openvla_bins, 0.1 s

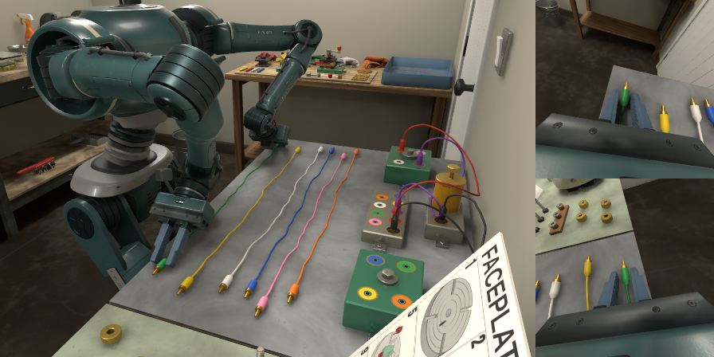R -192 149 770, -28 87 -41, -94 -15 32, 22. L 33 -113 1308, 29 20 94, 94 14 -32, 22. Base. Camera 484, 0 -90 -44

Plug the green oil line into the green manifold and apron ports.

128 128 128 128 128 128 51 128 128 128 129 128 128 51 128 128 128
